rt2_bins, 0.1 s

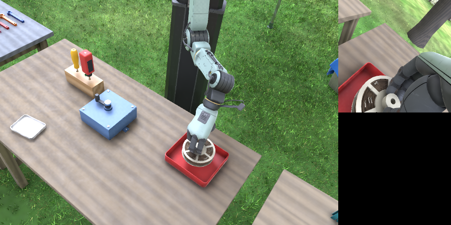R 589 145 101, 0 0 -100, 94 -34 0, 23, tips 20 35 148, 31 76 150, 8 76 150, -14 51 67. Camera 1288 113 1021, -67 -10 -74, -22 97 7

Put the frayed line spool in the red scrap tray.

0 127 128 119 128 128 128 237 128 128 128 128 128 128 128 128 128 128 128 128
